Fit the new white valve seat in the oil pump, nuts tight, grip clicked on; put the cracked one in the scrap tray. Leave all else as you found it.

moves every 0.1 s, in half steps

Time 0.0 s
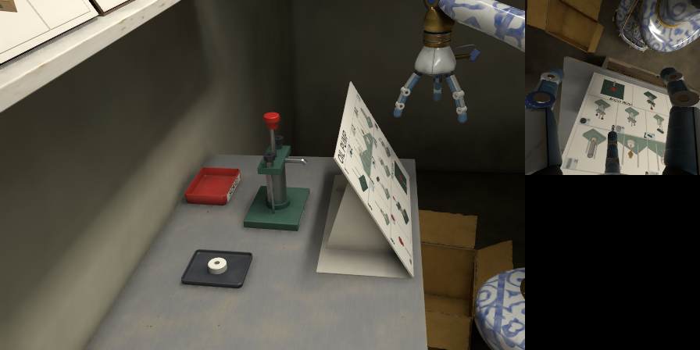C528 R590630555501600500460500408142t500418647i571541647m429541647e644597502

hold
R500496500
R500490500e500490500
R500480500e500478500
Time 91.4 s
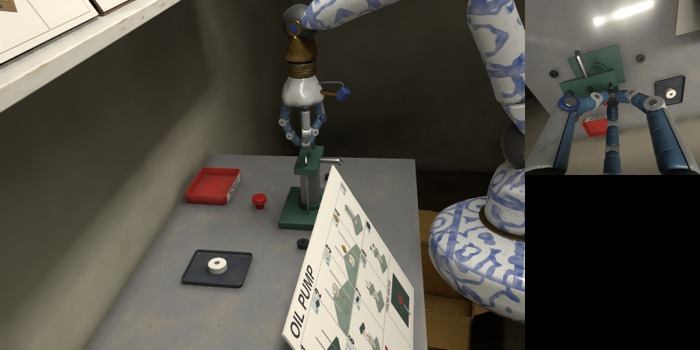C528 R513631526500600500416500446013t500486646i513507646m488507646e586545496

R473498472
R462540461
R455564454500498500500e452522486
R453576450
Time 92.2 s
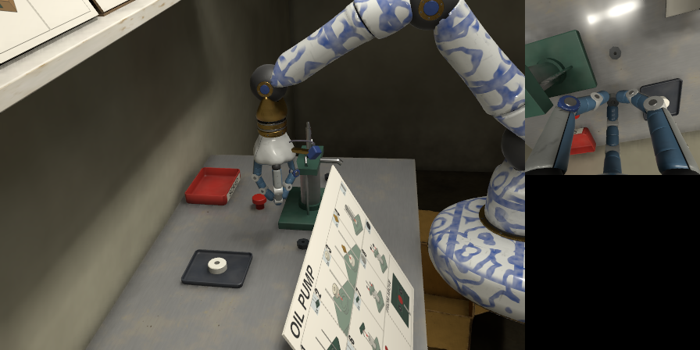C528 R497658509501600500417501445013t500486646i512507646m488507646e567555492

R482600482
R491598491
R498588498
R500566500
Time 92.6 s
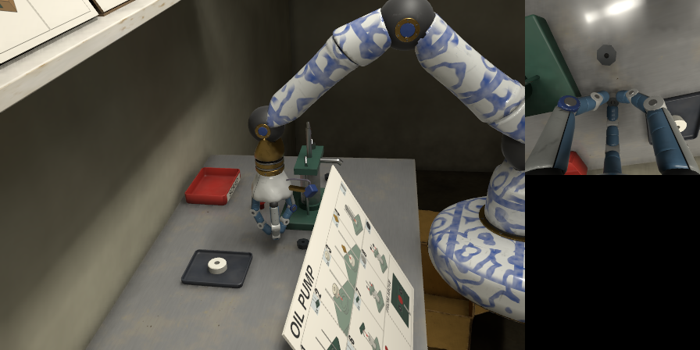C528 R495678507501600500417501445013t500486646i512507646m488507646e558564493

R502542500t500504498i494496497m506496497
R502518500t500501499i498499499m502499499
Rt500499500i501500500m499500500
Rt500499500i501501500m499501500
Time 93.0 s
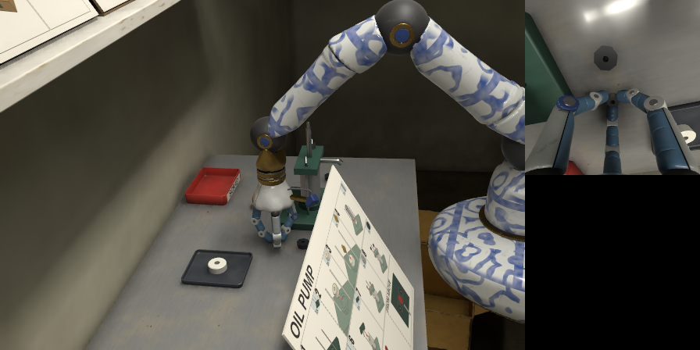C528 R495681507500600500417500445015t500484646i514508646m486508646e556566493

Rt500498500i502501500m498501500
Rt500498500i502501500m498501500
Rt500497500i503502500m497502500
Rt500496500i503502500m497502500
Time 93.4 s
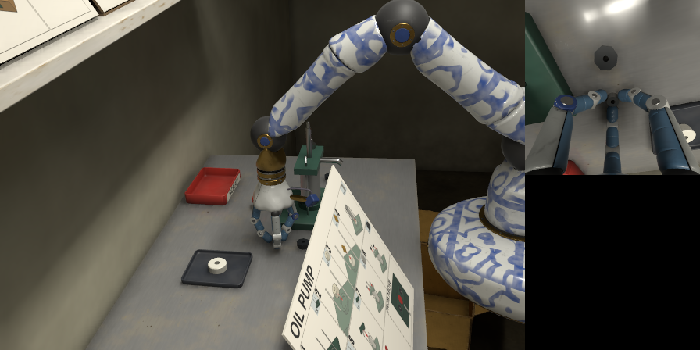C528 R495681507500600500417500445021t500482646i516509646m484509646e556566493

Ri503502500m497502500
Rt500497501
Rm498501501
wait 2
R500476500
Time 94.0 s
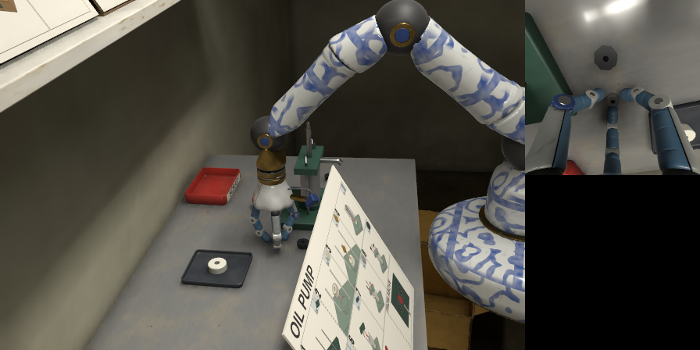C528 R495681507500600500417500445027t500478647i518511646m481511647e556566493

R500450500
R502422502
R502404504
R505396512500496498500
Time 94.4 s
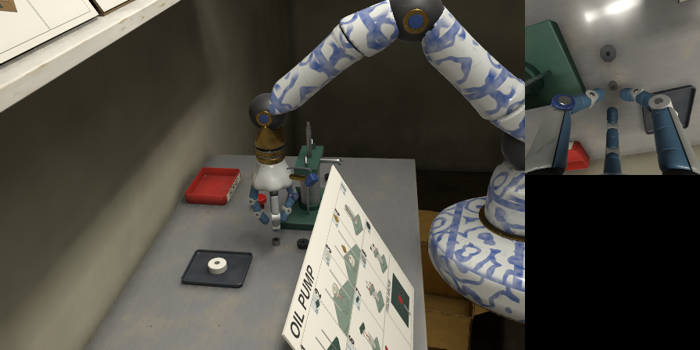C528 R495666507499600500417500445028t500478647i518511646m481511647e562559493

R510396517500494498500t500498500i502501501m498501500
R515398527500490500500
R519400534500488500500
R524404542500486498500
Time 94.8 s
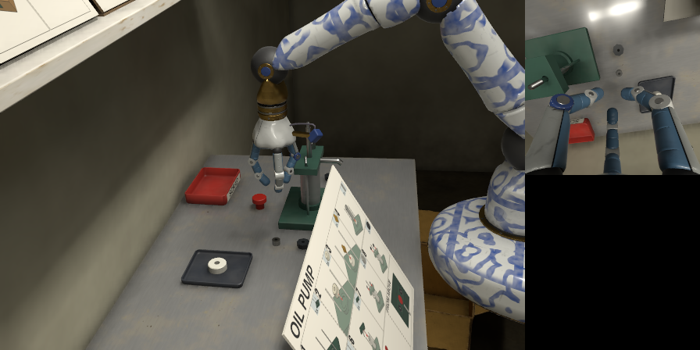C528 R498645512499600500420499439031t500476647i520512647m479512647e572552494

R527410548500484498500
R527410550500482498500
R529412551500482498500
R532420559500480498500
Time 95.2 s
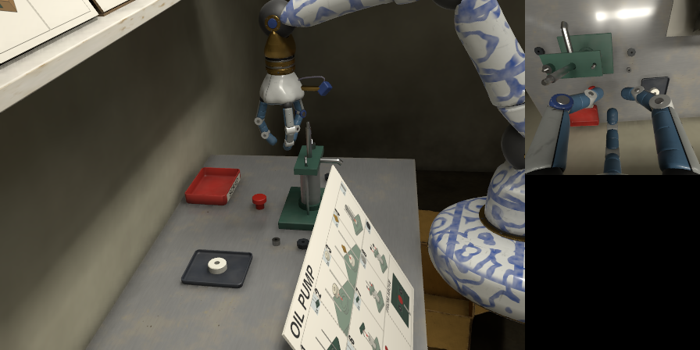C528 R504626522500600500428500430032t500476647i520512647m479512647e580548497

R537434569500476500500
R544456580500472500500
R548480586502470500500
R546514584502470498500
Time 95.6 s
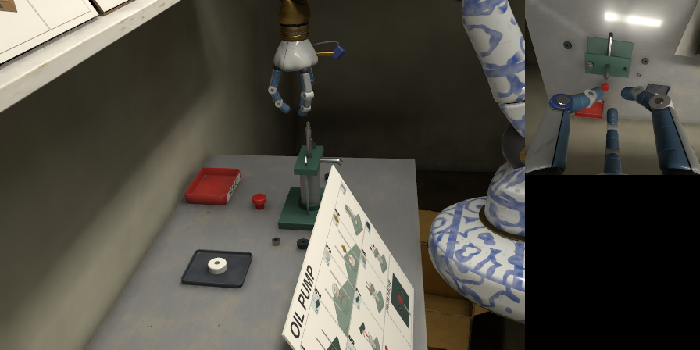C528 R513616538499600500443499418032t500476647i520512647m479512647e585546501

R541542574502474498500
R525572550500484500500
R512590523500492500500e487508507
R505584508
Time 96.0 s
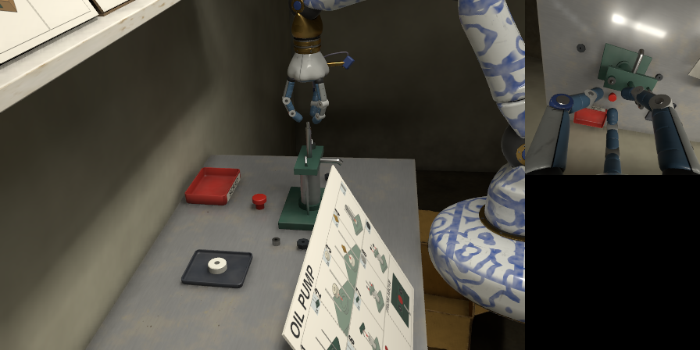C528 R519629549500600499455499411032t500476647i520512647m479512647e584548505

R500564500
R500534500
hold
hold
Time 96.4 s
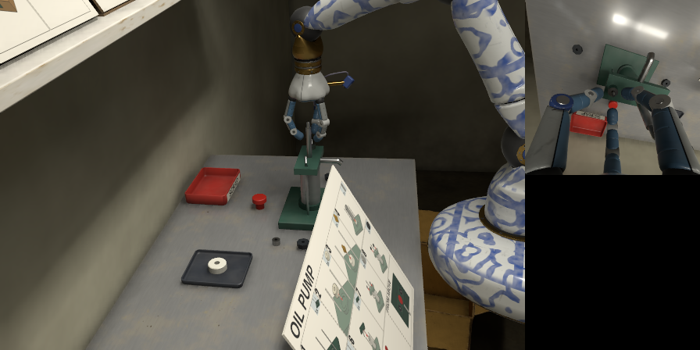C528 R519638549500600500455500411032t500476647i520512647m479512647e582549506

hold
hold
R502506498
R504514498
R504522500
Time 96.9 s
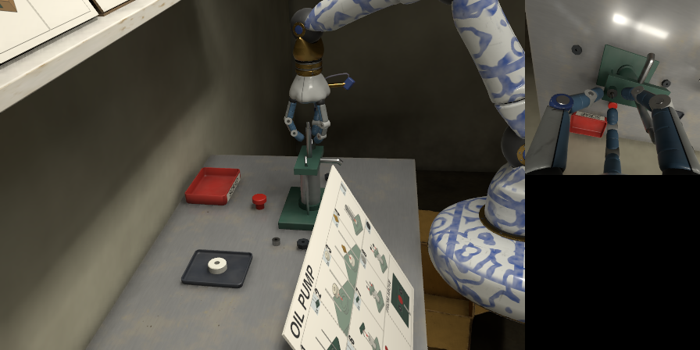C528 R519639549500600500455500411032t500476647i520512647m479512647e582549506

R502526500t500503500i497498500m503498500
R500524500t500509500i492495500m508496500
R500518500t500506499i497498499m504498499
R500510500t500505498i493496497m507496497
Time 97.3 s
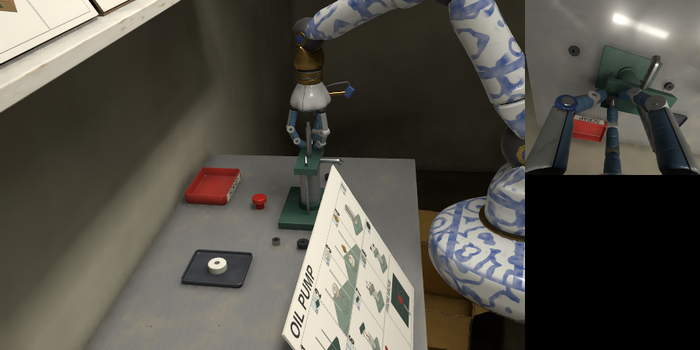C528 R520644549500600500455500411020t500483647i515509647m484509647e581550507

Rt500502500i497499500m502499500
Rt500503501i497498501m503498501
Ri502501501m498501501
Rt500501500i499500500m501500500
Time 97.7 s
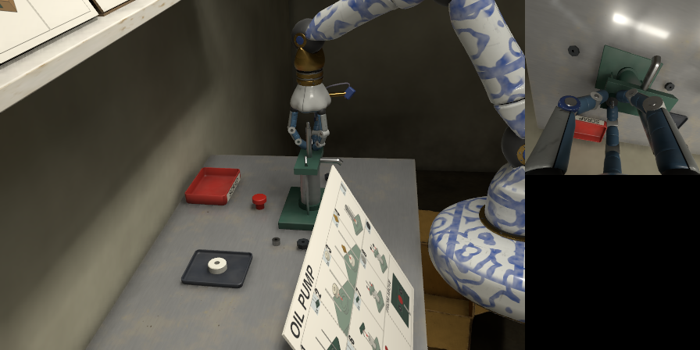C528 R520644549500600500455500411015t500485647i513507647m486508647e581550507

Rt500503497i495497497m505497497
Rt500506496i490494495m509494495
hold
R500496500t500507497
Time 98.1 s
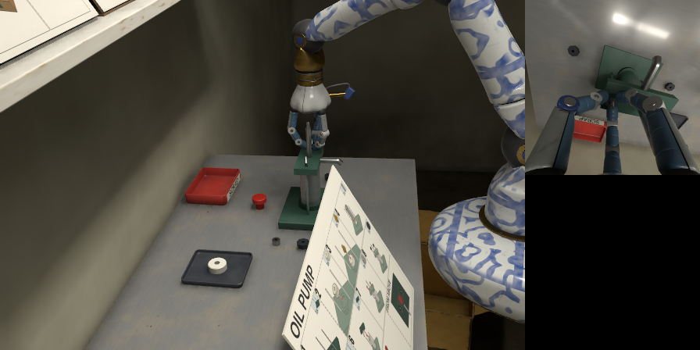C528 R520645549500600500455500411013t500485646i512506645m487507645e581550507

R500476500i492496496m508496496
R500452500
R502432502
R509428505
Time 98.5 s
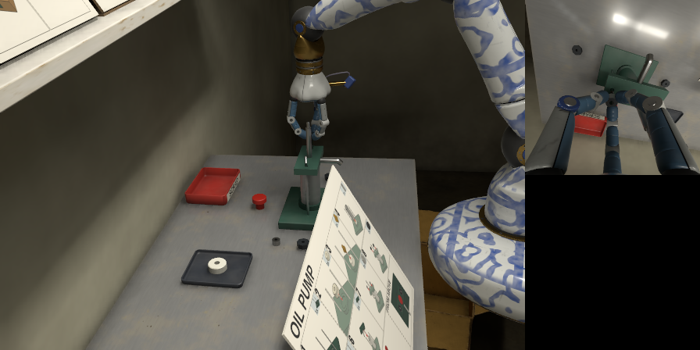C528 R520636549500600500455500411013t500485646i511507645m487507645e583548505

R519458512
R532500521
R543542530
R551568533
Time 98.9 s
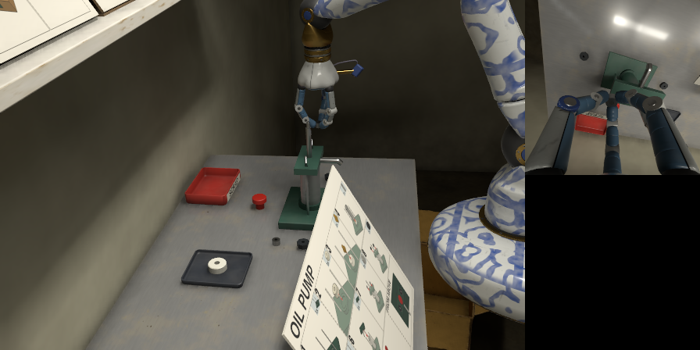C528 R526634553500600500455500411013t500485646i511507645m487507645e587547506

R558580537500502500500
R558582537
R558582537
R556584535502500500500
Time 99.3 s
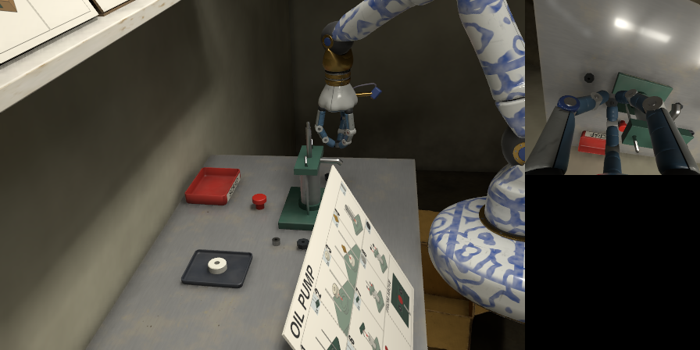C528 R538652560500600499455499411013t500485646i511507645m487507645e587548511

R547590530
R536596521
R519594512
R506586503
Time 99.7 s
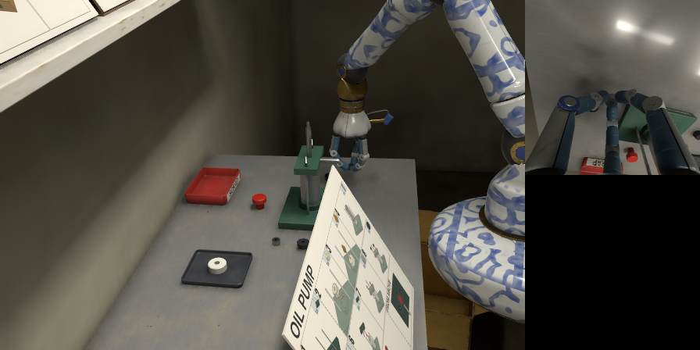C528 R546671565500600499455500411013t500485646i511507645m487507645e583553519

R500566500
R500542500t500505498i494497497m507497497
R500518500t500502499i498499499m502499499
Rt500499500i501500500m499500500
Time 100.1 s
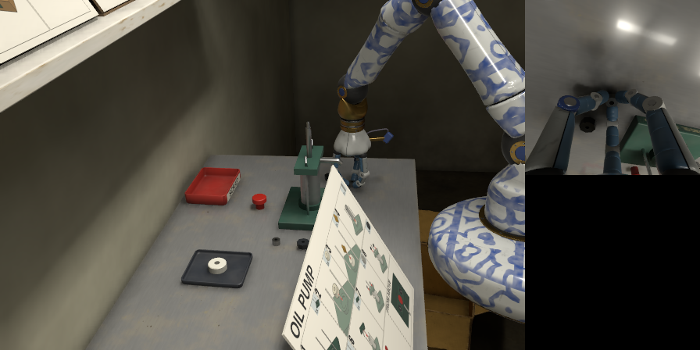C528 R546681565500600500455500411013t500485646i512507646m487508646e579557523

R500500498t500498500i501501500m499500500
Rt500498500i501501500m498501500
Rt500497500i502501500m498501500
Rt500496500i503502500m497502500
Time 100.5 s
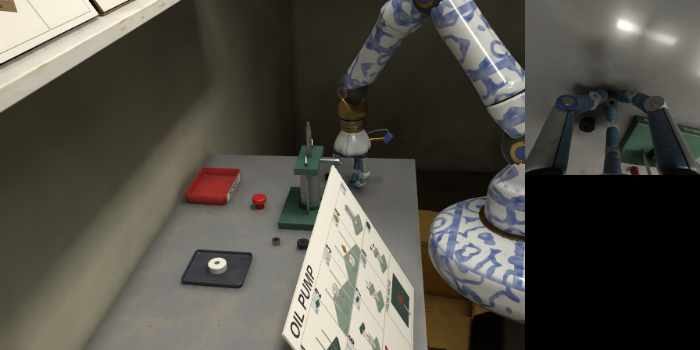C528 R546681565500600500455500411017t500483646i513508646m485508646e579557523

Rt500495500
Ri502501500m499501500
Rt500498500
Rt500501500
Rt500501500
hold
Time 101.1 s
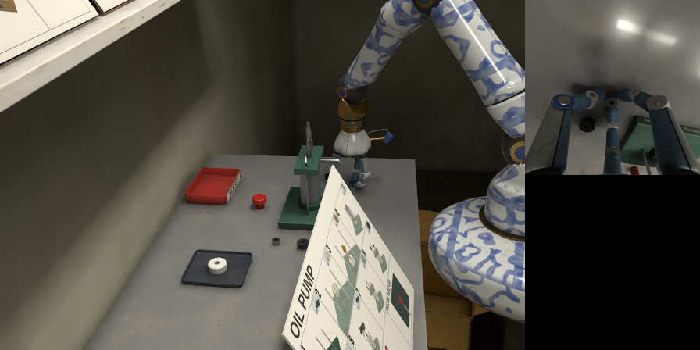C528 R546681565500600500455500411023t500480646i516509646m483510646e579557523

hold
R500476500e505490485
R500448500e515478472
R500420500i502501500m499500500
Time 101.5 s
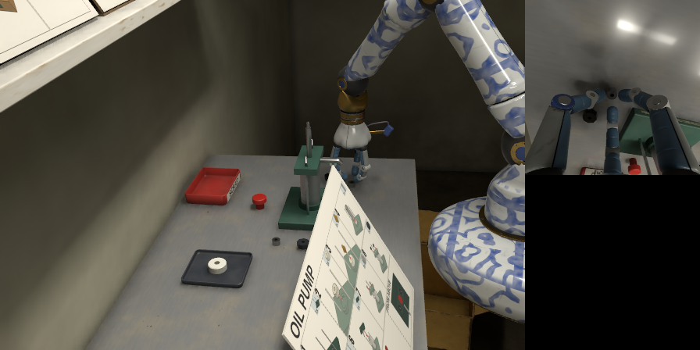C528 R546674565500600500455500411023t500480646i516509646m483510646e581555520

R500402500t500499501
R498392498500502500500i503501501m499501501
R493392493i502501501
R484396483498504498500t500499500
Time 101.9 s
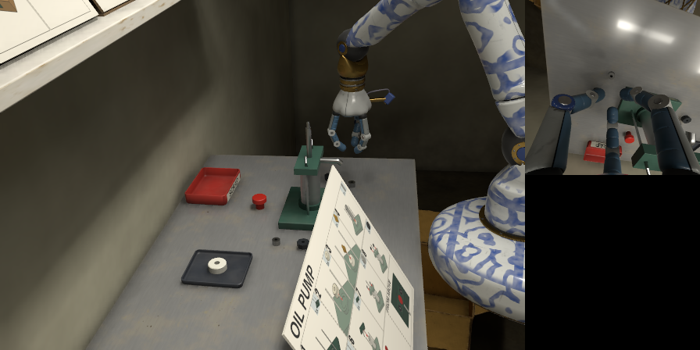C528 R545652564499600501454500411027t500479647i519511647m482511647e589548512

R476400476498506498500t500498500i502501500m498501500
R465406465500510500500i501501500
R453414454500512500500t500499500
R445424445498514498500
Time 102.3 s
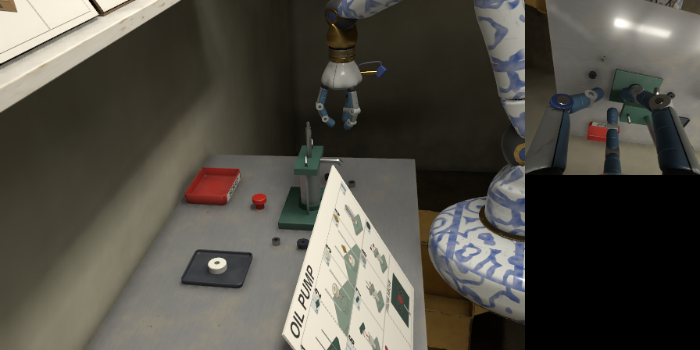C528 R537633556500600501447501415030t500477647i520511647m480511647e594544504

R438434442498516498500
R436438438498516500500
R438440438498516500500
R442448443498516500500
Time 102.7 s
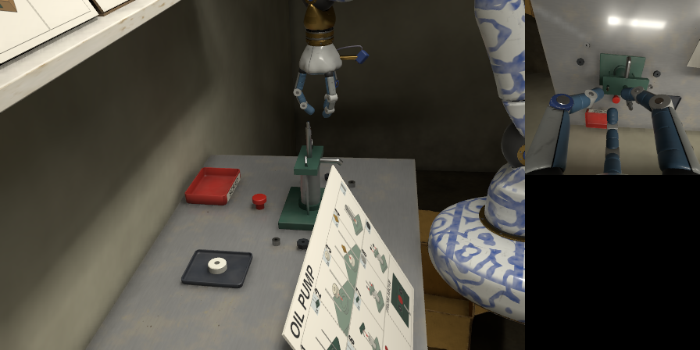C528 R524620544500600500437500422030t500477647i520511647m480512647e592544501

R449464451498514500500
R467496467498508500500
R482520484500504500500
R493522495
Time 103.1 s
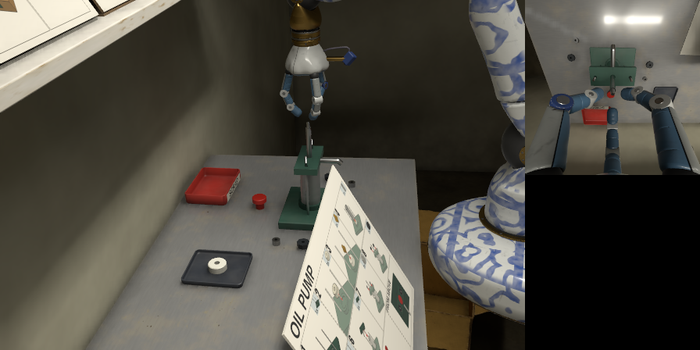C528 R517620538501600500433501426030t500477647i520511647m480512647e588545500

hold
hold
hold
R500526500
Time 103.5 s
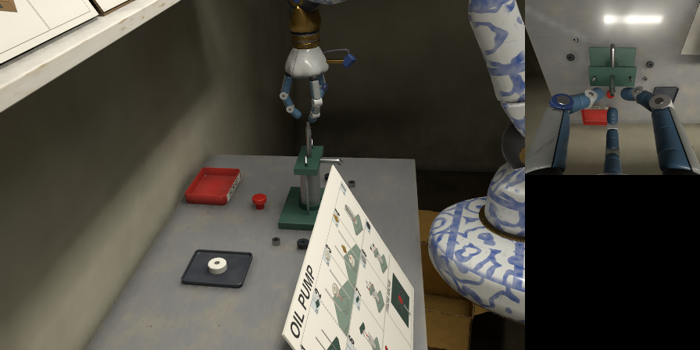C528 R517621538500600500433500426030t500477647i520511647m480512647e588545500

R498554500
R498572500
R500574500t500503500i498499500m503499500
R502560500t500505500i496497500m504498500
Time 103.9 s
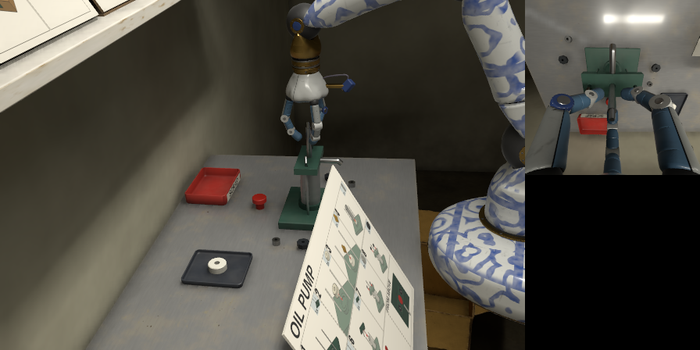C528 R517636538501600500433500426028t500478647i519511647m481511647e585546501

R500538500t500505500m504498500
R500518500t500505500i496497500m504497500
Rt500505500i496498500m504497500
Rt500505500i495498500m504497500
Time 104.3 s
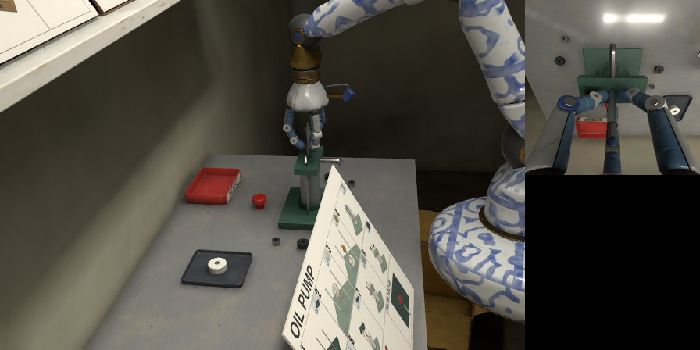C528 R517639538500600500433500426016t500485647i514508647m485508647e584547502

Rt500505500i495498500m505497500
Rt500505500i495497500m505498500
Rt500501500i499499500m501500500
Rt500507496i491494494m510495494
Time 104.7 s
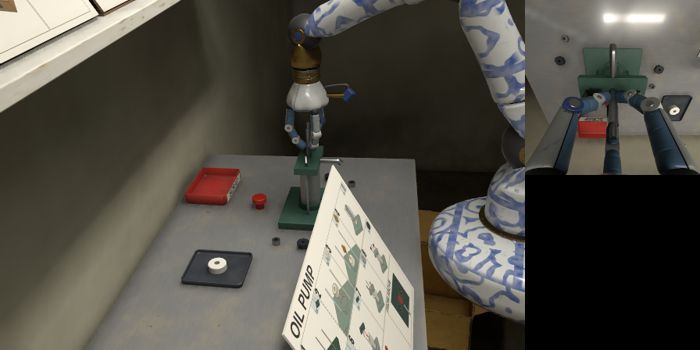C528 R517639538500600500433500426010t500488647i511507647m488507647e584547502

Rt500513492i482489488m518489488
R500496500t500518489i477487483m523487483
R500480500
R500460500
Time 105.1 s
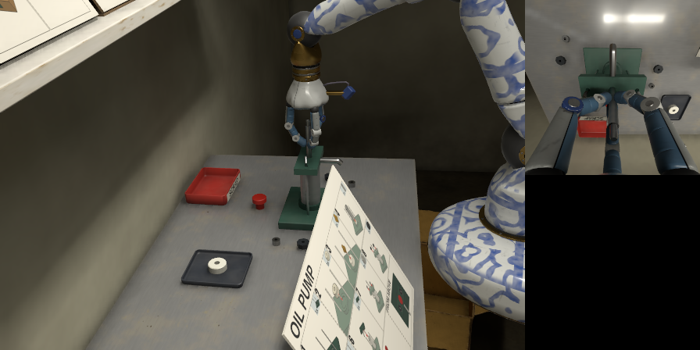C528 R517637538500600500433500426006t500490645i510505646m490505646e584547501

R500438500
R502420500
R502406500m521488485
R502402500
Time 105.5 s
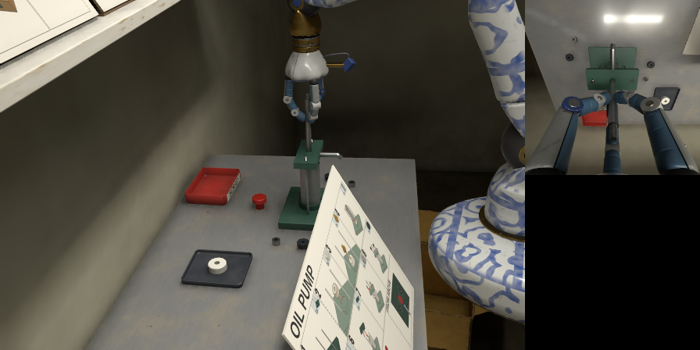C528 R517620538500600500433500426006t500490645i510505646m490505646e588545500

R502408500
R504420498
R509446493
R519472488
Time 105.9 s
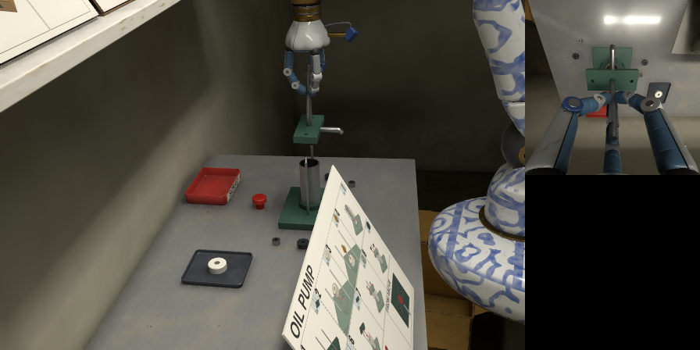C528 R519606537500600500433500426006t500490645i510505646m490505646e590544499

R528504481
R538528474
R547550469
R555564465
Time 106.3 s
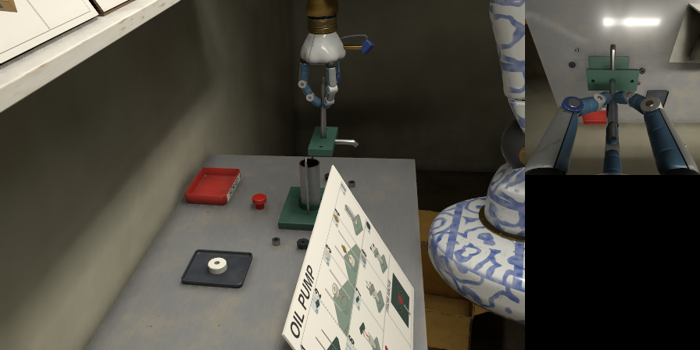C528 R527614531500600500433500426006t500490645i510505646m490505646e598541495

R558570460
R560572460
R560574460
R555578465
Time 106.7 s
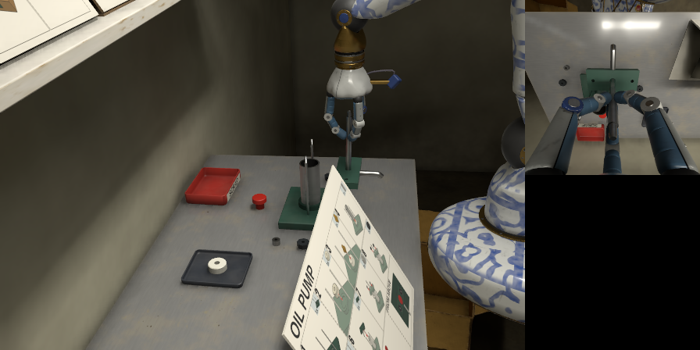C528 R539631523500600500433500426006t500490645i510505646m490505646e608539491

R540584474
R523586484
R509578493
R504562498
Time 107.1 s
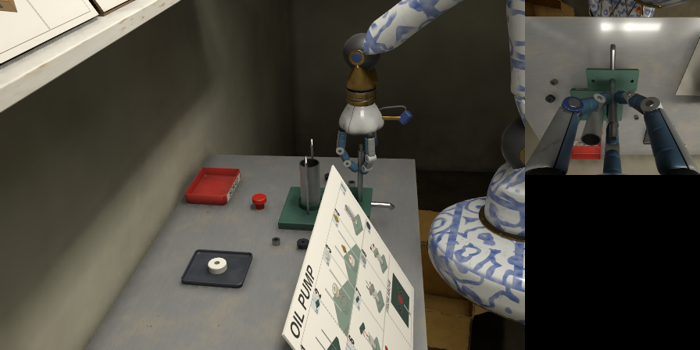C528 R544649520500600500433500426006t500490645i510505646m490505646e606539491

R502544500
R500528500
R500514500
R500506500t500512493i483491489m516491490
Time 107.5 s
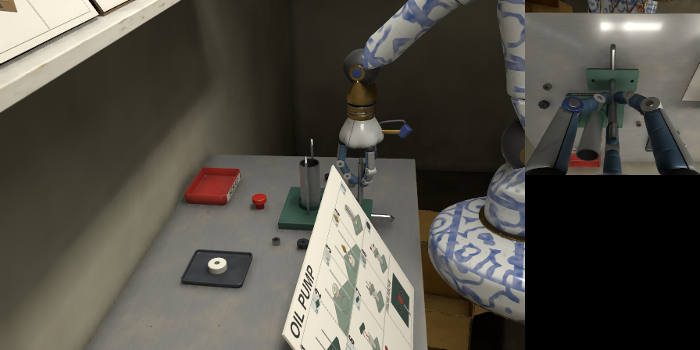C528 R544655520500600500433500426006t500490645i510505646m490505646e601540493

Rt500504498i494497497m506497497
R500500500t500499500i501500500m499500500
Rt500499500i501501500m499501500
Rt500498500i502501500m499501500
Rt500498500i502501500m499501500
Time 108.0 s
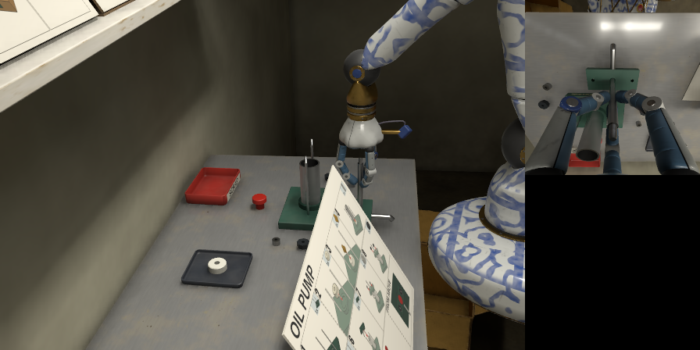C528 R544655520500600500433500426011t500487646i512507646m487507646e601540493

Rt500494500i505503500m495503500
Rt500491500i508504500m491505500
Rm493504500
R502488500m496503500
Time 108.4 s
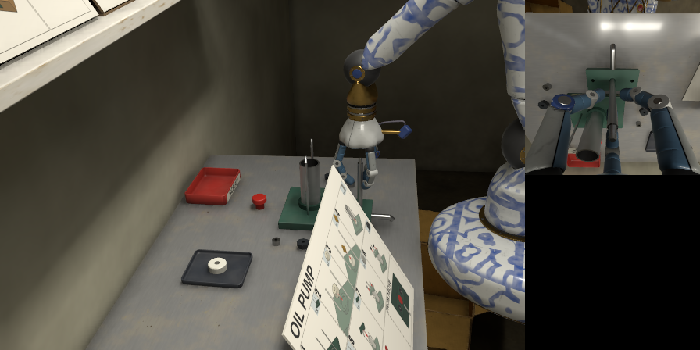C528 R544655520500600500433500426027t500479646i519510646m480511646e601540493

R502466500
R500440500t500499500
R500418500i500501500
R498412502
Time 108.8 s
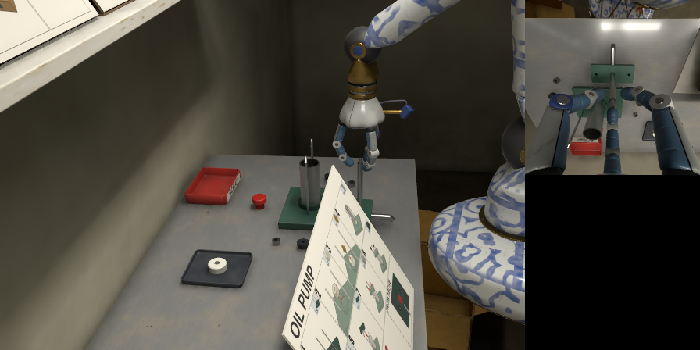C528 R544641520500600500433500426030t500478646i520511646m480512646e608539490

R494422505
R481452512t500493500i506503500m494503500
R462490524t500488500i511506500m490506500
R443520536t500485500i514508500m487508500
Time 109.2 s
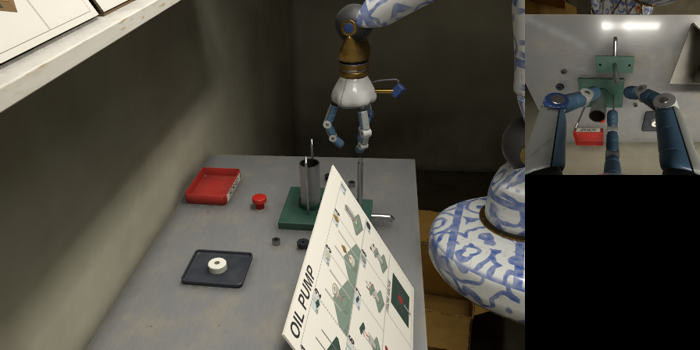C528 R538634523500600500433500426045t500469646i526515646m474515646e608539490

R430538545
R426544549
R425544551500500502500i502501500
R432540547e424532529
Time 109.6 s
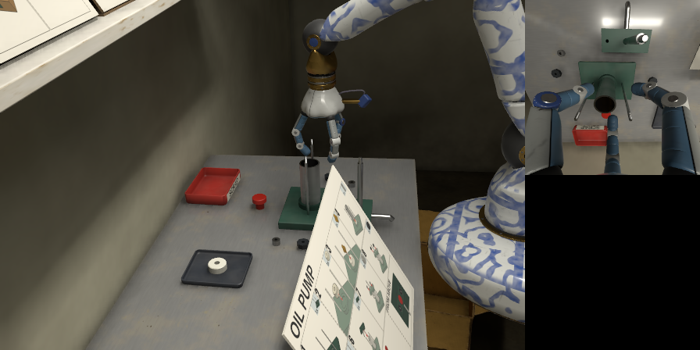C528 R523642534501600499433500426062t500461646i534520646m466520646e590544499

R445534537e440528520
R464522524
hold
hold
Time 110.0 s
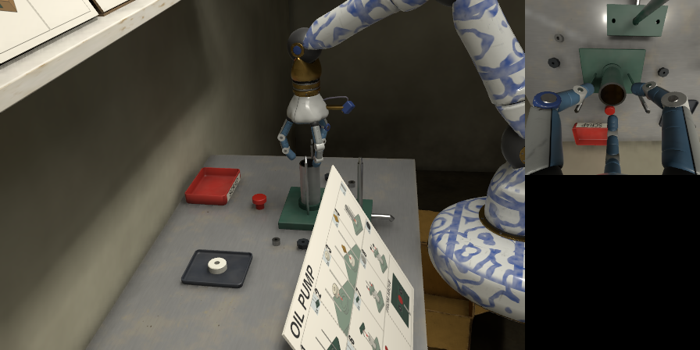C528 R517646538500600500433500426062t500461646i534520646m466520646e581549502

hold
hold
R498518500
R496536500t500502500i498499500m502499500
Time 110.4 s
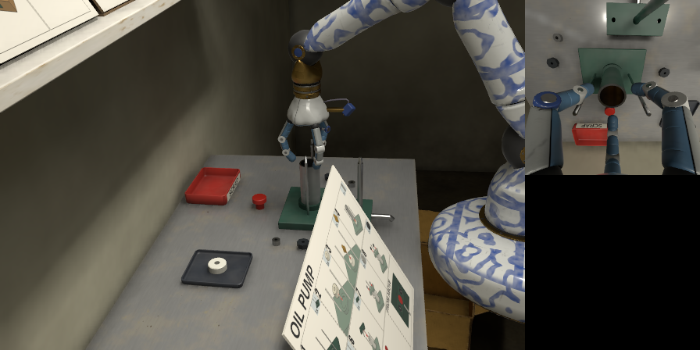C528 R517649538500600500433500426062t500461646i534520646m466520646e581549502

R496538500t500507500i493496500m507496500
R498526502t500511500i490494500m510494500
R502512500t500508500i493496500m507496500
Rt500505499i493496498m507496498
